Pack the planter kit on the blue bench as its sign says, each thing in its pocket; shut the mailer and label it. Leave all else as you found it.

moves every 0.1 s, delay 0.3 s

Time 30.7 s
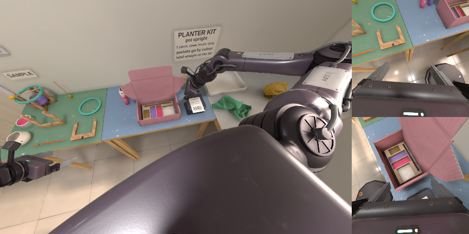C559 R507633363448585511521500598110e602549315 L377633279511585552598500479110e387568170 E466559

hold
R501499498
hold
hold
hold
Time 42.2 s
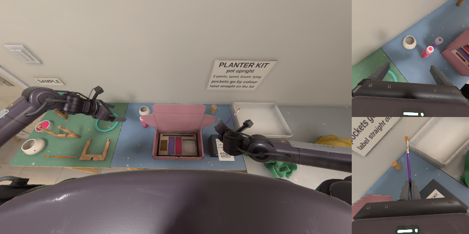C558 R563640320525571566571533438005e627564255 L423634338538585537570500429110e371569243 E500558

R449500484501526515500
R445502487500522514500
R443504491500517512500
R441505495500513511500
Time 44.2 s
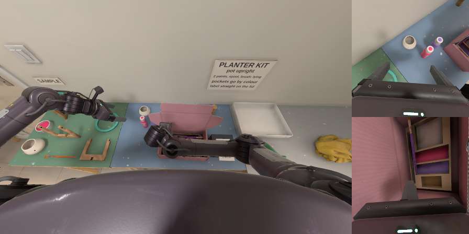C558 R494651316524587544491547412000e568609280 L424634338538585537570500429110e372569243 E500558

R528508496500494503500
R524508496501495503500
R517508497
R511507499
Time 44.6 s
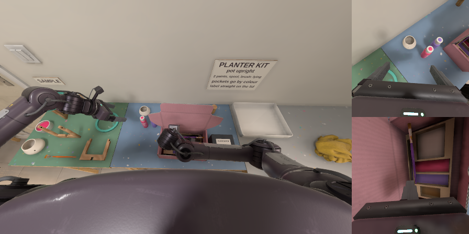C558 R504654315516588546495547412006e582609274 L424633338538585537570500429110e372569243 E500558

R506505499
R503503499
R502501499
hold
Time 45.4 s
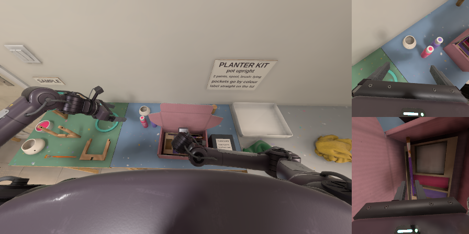C558 R512659314511588547498547412024e591608267 L423634338538585537570500429110e372569243 E500558

R501512502500502494500
R501512503500502495500
R502509503
R502506502
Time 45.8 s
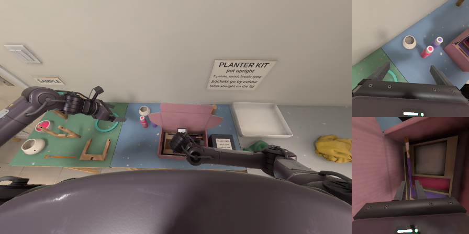C558 R512661314516587546498547412024e589609269 L423634338538585537570500429110e371569243 E500558

R502503501500500500500
R501501500
hold
R501500499
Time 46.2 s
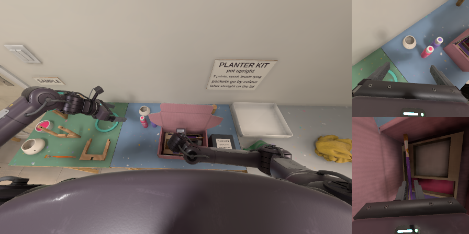C558 R513666316521587545499547411019e587609270 L424634338538585537570500429110e372569243 E500558

R501500499500500500487
hold
hold
hold
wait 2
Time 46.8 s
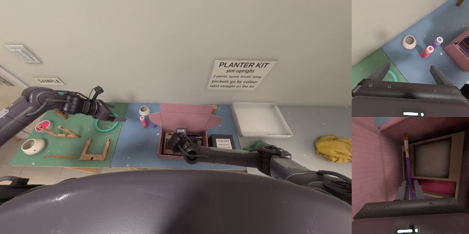C558 R513666316521587545499546411019e586610270 L423634338538585537570500429110e372569243 E500558

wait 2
R501496499
R501494499
R500492500501500501500
R498491500501500503500
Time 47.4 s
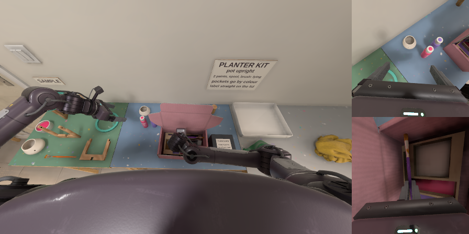C558 R513666316521587545499546411007e586610270 L423634338538585537570500429110e372569243 E500558

R494492501500499507500
R490493503500499511500
R488493503501499513500
R488493503502499513500
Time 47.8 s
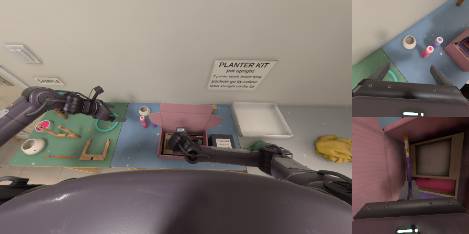C558 R512663316519587546498547412007e587609270 L423634338538585537570500429110e372569243 E500558

R490494503502499511500
R493495503501499509500
R496496502501499506500
R498498500501500504500
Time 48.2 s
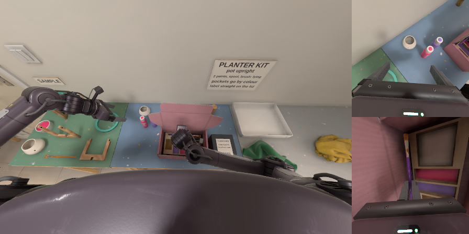C558 R508660318504588546492547412007e587614258 L423634338538585537570500429110e371569243 E500558

R500499500
hold
hold
hold
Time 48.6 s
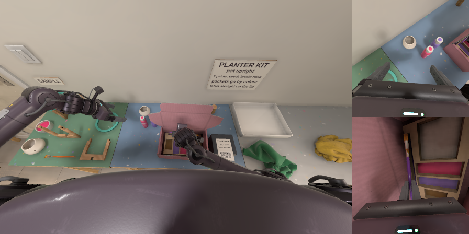C558 R505659320493588548487547413007e585618249 L423634338538585537570500429110e372569243 E500558

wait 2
R500499499
hold
R500499499
hold
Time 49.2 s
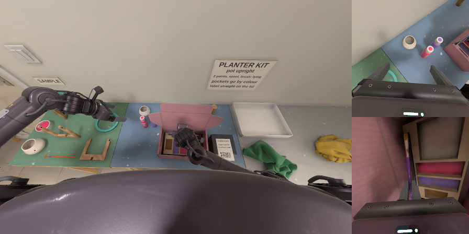C558 R504659320493587548487547413007e585618248 L423634338538585537570500429110e372569243 E500558

hold
R500503500
R500506500
R500508500
R500509500
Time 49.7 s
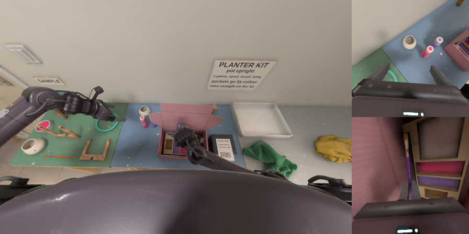C558 R504659320493587548487547413007e585618249 L423634338538585537570500429110e372569243 E500558

R501508499
R501506499
R501504499
R501502499
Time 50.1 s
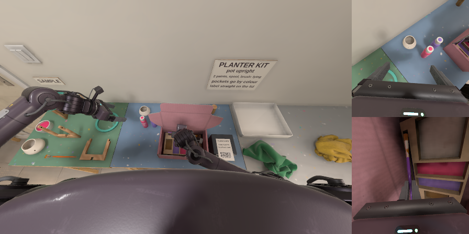C558 R504662320493587548487547413007e583619247 L423634338538585537570500429110e372569243 E500558

hold
hold
hold
R501499499500501500507
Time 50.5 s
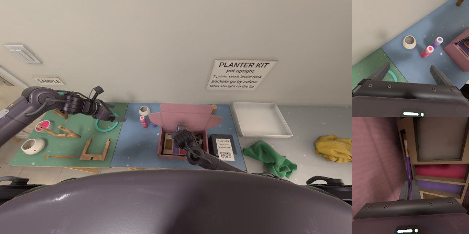C558 R504664320493587548487547413007e583619246 L423634338538585537570500429110e372569243 E500558

hold
R501500499500500500500
hold
hold
hold
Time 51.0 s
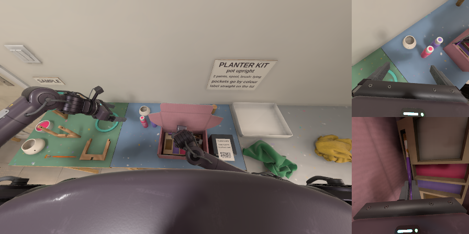C558 R504664320493587548486547413007e583619247 L423634338538585537570500429110e372569243 E500558

hold
hold
hold
R500491499 L501496488498507498500
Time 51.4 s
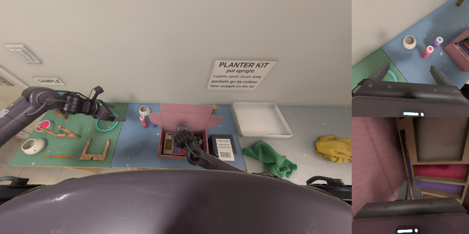C558 R504665320493588548486547413014e583619246 L423634338538585537570500429110e372569243 E500558

R500483499 L502494476496515496500
R501476499 L502494469497520494500
R503472499501499500500 L504496467500522493500e496478491
R513474496509491499500 L506497470503520495500e498489490
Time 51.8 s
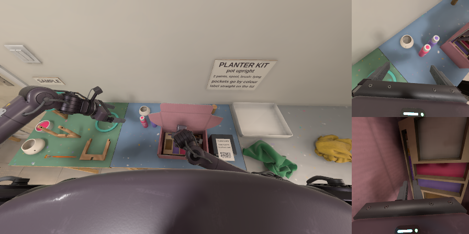C558 R504662320493587548486547413014e583619247 L424633335543585532564497424110e371567243 E500558

R524479492519481497500 L507498475506518496500e501508487
R531483490523476496500e566455501 L510500474512521495500e504524481
R531485489523473495500e560449493 L512503472518526495500
R528486488522472493500e551447486 L512506474523527496500
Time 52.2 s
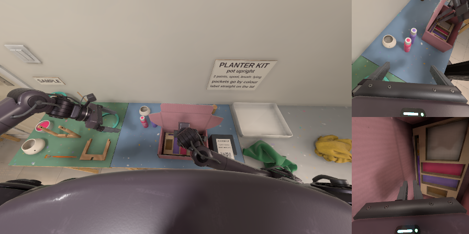C558 R508651319489583555495555417014e590615251 L426632322557580518537494407110e370559239 E500558

R528486489521472492500 L511507480527526497492
R529486490521471491500 L510508485530525499500
R529486490520470489505 L510508490531524501484
R530486491520469488500 L510509494532523502500
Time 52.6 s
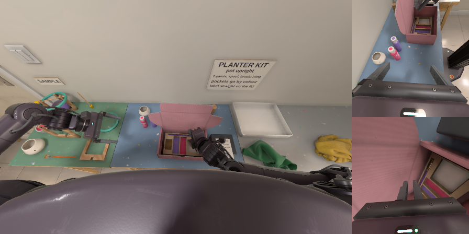C558 R520644315469562572531578446014e616593249 L429634312569571516501521402110e372570229 E500558

R531486492519469486512 L509509496533521502475
R532485492518469484500 L508509499534519503500
R532483493518469483507 L507509501535519505489
R534483496517469481500 L506509503535518506500
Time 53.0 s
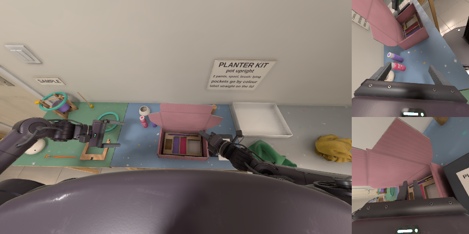C558 R534638311445548569561579493022e629566241 L434638308575562522468563429095e374574222 E500558

R536483499516470480507 L506508506535517506492
R538481502516471479500 L505509508535516508500
R539480505516472478500 L504509510535514509500
R538480507514474479500 L504509511536513509500
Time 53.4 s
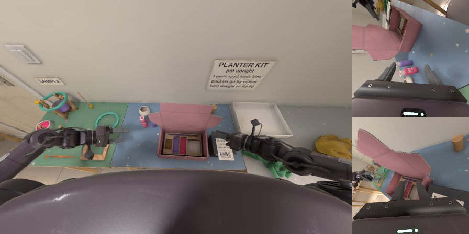C558 R546632309431549554571559538033e631542234 L436641309579554530452584475076e375575218 E500558

R536480510513477481500 L504509513536513510500
R531483511511481484500 L503509517536512511500
R524487509508486488500 L502509520536510512497
R516491506505491493500 L501510521534508512500
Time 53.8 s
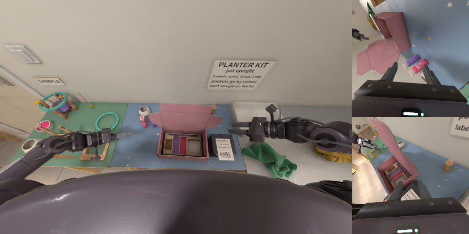C558 R566623311431563534557518580040e628529229 L439646315580544540442571539068e375576220 E500558

R509494503503494496500 L501509521531507512500
R504497501 L501508520526505510500
L501507518520502508500
L501505513513501506500
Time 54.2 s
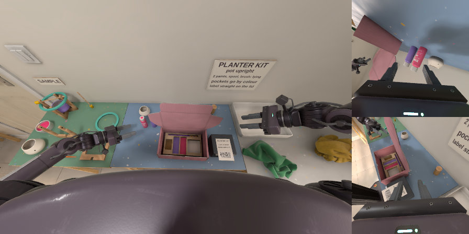C558 R575618315435570529542502591040e627526229 L440650322580536548441535572068e376580225 E500558

L501503507507501504500
L501501503503500501500
hold
hold
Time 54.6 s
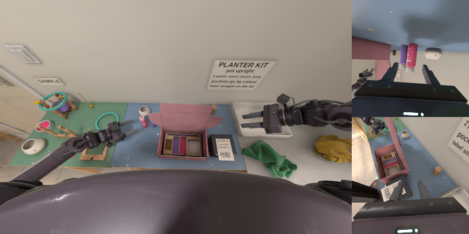C558 R576617315435571528540500592040e627525229 L440654331578530554443502582065e378586229 E500558

hold
R500499499
L499499499
L499499498
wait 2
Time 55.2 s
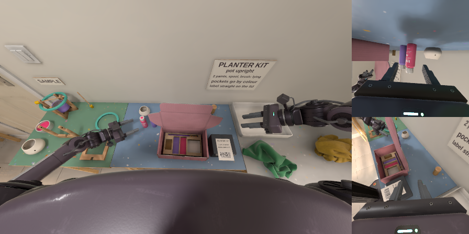C558 R576617315435571528540500592040e627525229 L440654332578529555442500582065e379587230 E500558

hold
L505502503
L511505508
L515507511
L518509512501500501491
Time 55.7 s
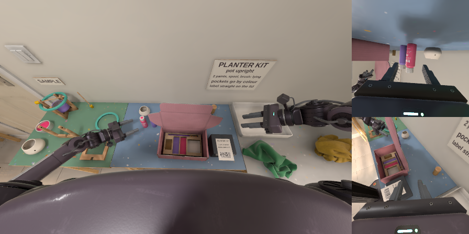C558 R576617315435571528540500592040e627525229 L440654331578529555442501582065e379587230 E500558

L516508510
L512506508500500500482
L508504505
L505502502
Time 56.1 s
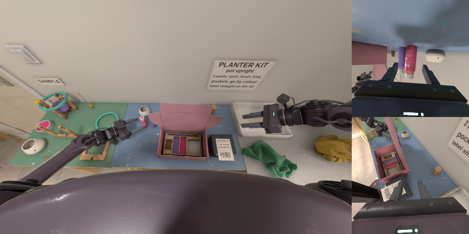C558 R576617315435571528540500592040e627525229 L446657335578529555443500582065e382593234 E500558

L502500500
hold
L500499499500500500482
hold
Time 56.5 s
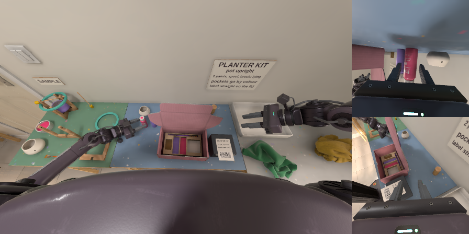C558 R576617315435571528540500592040e627525229 L451659339578529555443500582047e384596236 E500558

hold
hold
hold
hold
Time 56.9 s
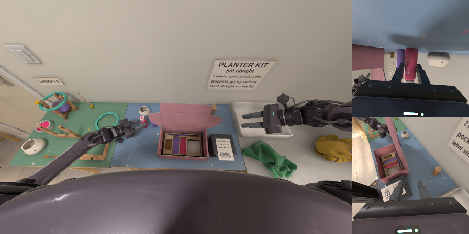C558 R576617315435571528540500592040e627525229 L451659339578529555442500582034e384596236 E500558

L499494499
L499489498498499500500
L497485492489496498500
L496484485479493496500
L497486481471488493500e491485484
L499489480467483490500e495489482
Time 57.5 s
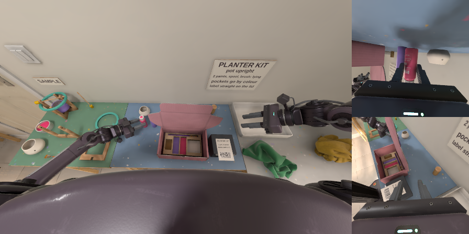C558 R576617315435571528540500592040e627525229 L451657339578530555442501581033e383595235 E500558

L502491480467480488500
L505491482469477486500
L507491484470475486500
L508492485472474486500
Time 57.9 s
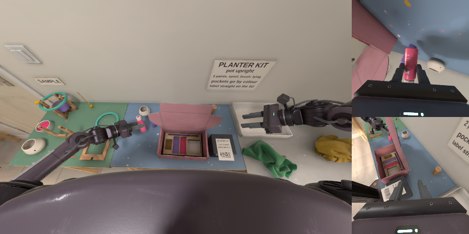C558 R576617315435571528540500592040e627525229 L450651330571547553430543556033e379588228 E500558

L510493487473472485500
L511493487474470485500
L512493488476470486500e516516485
L513494489477469486500
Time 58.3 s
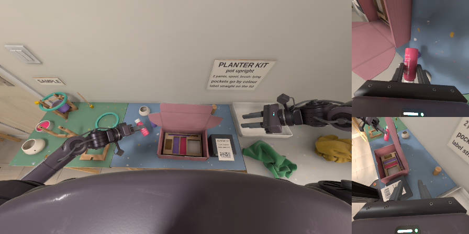C558 R576617315435571528540500592040e627525229 L453648324562556555429570508033e380587220 E500558

L514493490477468485500
L515494490478468486500
L517495490479467487500
L518495490480466487500
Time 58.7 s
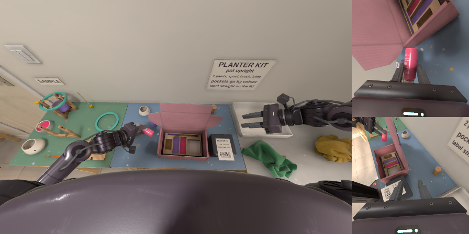C558 R576617315435571528540500592040e627525229 L458645319549566558456575452033e387593213 E500558

L520495489481466487500e537533507
L522496489482466488500e552537508
L524496490482466489500e568538506
L527497490483466490500e568529505
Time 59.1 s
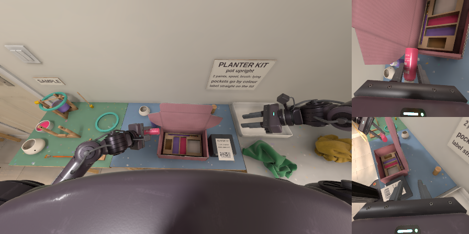C558 R576617315435571528540500592040e626525229 L467643315532577555512555417033e397604213 E500558

L531498490484465490500
L535499489484464491500
L540501489485464492500
L544504490487464492500
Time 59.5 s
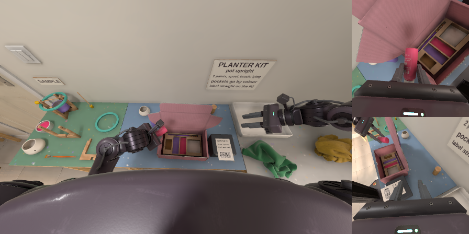C558 R576617315435571528540500592040e626525229 L478641311519586547562527426033e422619216 E500558

L544508492490468493500
L543513492492473495500
L533518494495481497500
L520520497497489498500
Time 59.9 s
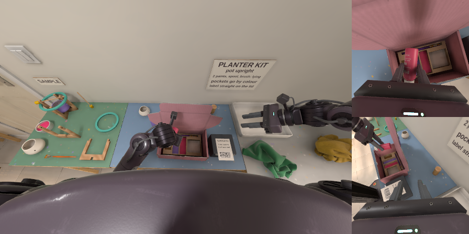C558 R575617315435571528540500592040e626525229 L497642307507594535594505467033e431623231 E500558

L509517498499494498500
L503510498
L500504499500500499500
L499501499
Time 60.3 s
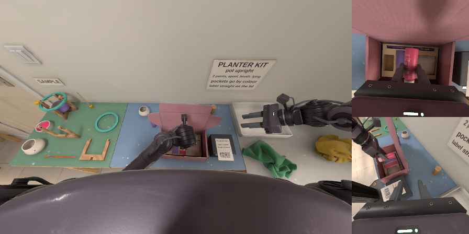C558 R575617315435571528540500592040e626525229 L510650305502596529600501492033e436624243 E500558

hold
hold
hold
L498506499
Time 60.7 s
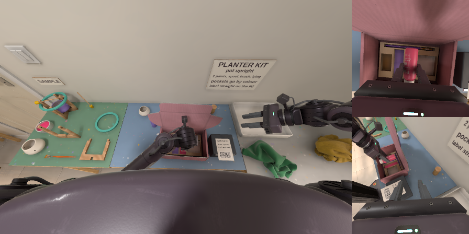C558 R575617315435571528540500592040e626525229 L510652305502596529600500493033e435624245 E500558

L498513499
L499517499
L499519498
L499516498
L499511499
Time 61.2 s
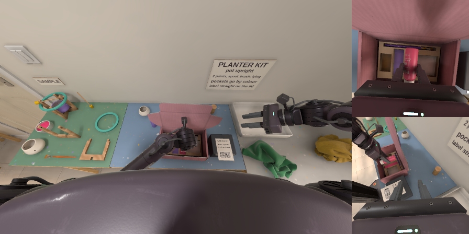C558 R575617315435571528540500592040e626525229 L510656305502596529600500493033e434624245 E500558

L499508499500500500500
L499505499
L499503499
hold
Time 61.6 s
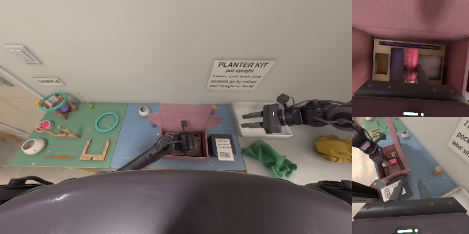C558 R575617315435571528540500592040e626525229 L510663304502596529600500493033e430623247 E500558

L499500499
hold
hold
hold
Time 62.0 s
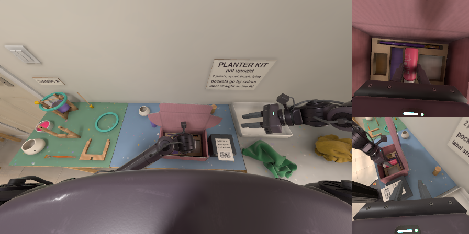C558 R575617315435571528540500592040e626525229 L510665304502596529600500493033e430623248 E500558

L499499500500500500510
L500499500500500500504
hold
L499499499
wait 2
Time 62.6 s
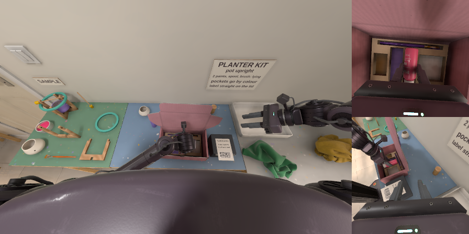C558 R575617315435571528540500592040e626525229 L510665305502596529600500493033e430623248 E500558

hold
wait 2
L499492499
L499483499
L500475499
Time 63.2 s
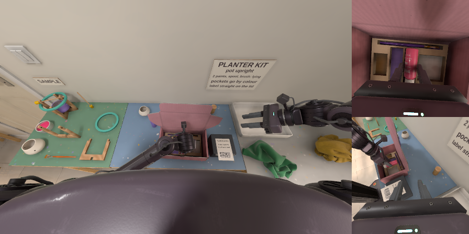C558 R575617315435571528540500592040e626525229 L510665305502596529600500493037e430623248 E500558

L498470499501502500500e514503491
L491466500506515499500e501502485
L484466501510529498500
L479474502513536499500
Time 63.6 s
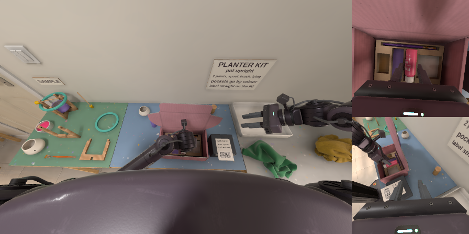C558 R575617315435571528540500592040e626525229 L510658304502596529600500493037e432623246 E500558

L478482503516538500500
L480487504517538501500
L482490504517538502500
L483492504518537504500e459485502
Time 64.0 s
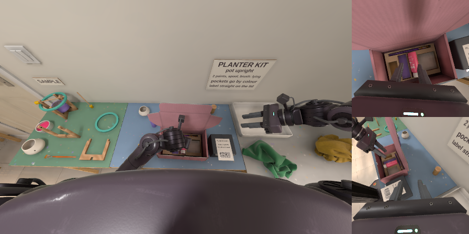C558 R575617315435571528540500592040e626525229 L504644305517591538590502457037e428623236 E500558

L484493504519536505500e444475514
L483494504519536506500e447470511
L484495503520536506507e456469505
L485496502521535507500
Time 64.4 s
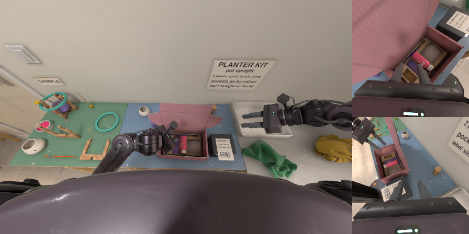C558 R575617315435571528540500592040e626525229 L496640307539581545551522417037e412618231 E500558

L486497502522535508512
L486497503522534508500
L485498504523533508517
L484499504524533509500
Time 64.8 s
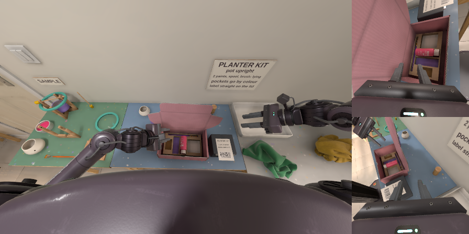C558 R576617315435571528540500592040e627525229 L490638309555572542498551414037e392605233 E500558

L483500503525532510506
L483501504527530511500
L483502505528529511505
L482503506528528511500
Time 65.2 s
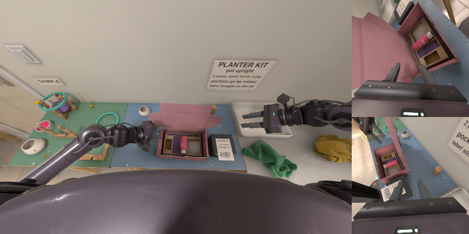C558 R576617315435571528540500592040e626525229 L483637311566567534453573450054e382593236 E500558

L480504508530527511500
L479507509532524512500
L478508510533521511500
L476511513535516510500e495487490
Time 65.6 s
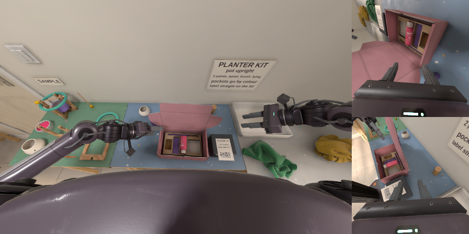C558 R576617315435571528540500592040e626525229 L476638314570565531430571509065e376584237 E500558

L475514516537511509500
L477518518535503506500
L480520519532496503500
L485519516525491500500
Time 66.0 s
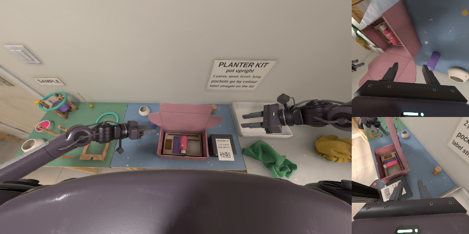C558 R576617315435571528540500592040e626525229 L466642319571559540432541561065e373576235 E500558

L491516513517490498500
L498511509510492498500
L501507505505496498500
L501503502501498499500
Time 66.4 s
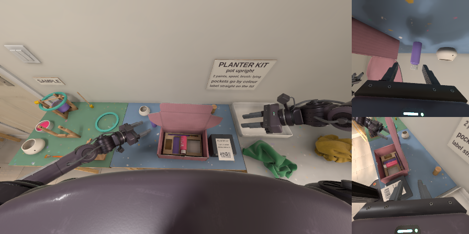C558 R576617315435571528540500592040e627525229 L457650327566538565428505570065e377583227 E500558

hold
L500499499500500500500
hold
hold
